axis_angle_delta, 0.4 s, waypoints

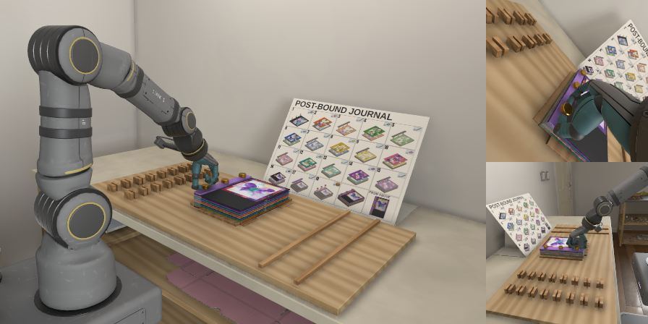R 447 63 889, -2 0 -100, 100 0 -2, 13, tips 14 21 91, 14 58 92, 6 36 62. Base. Camera -265 -634 1254, 75 60 -28, 64 -77 5

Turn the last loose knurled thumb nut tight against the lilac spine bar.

position: 0.3 0.0 0.1; rotation: 0.00 -0.02 1.00 36.2; gripper: 1.3; thumb: 0.1 0.0 0.0; index: 0.0 -0.1 0.0; middle: 0.0 0.1 -0.1
base: 0.0 0.0 0.0
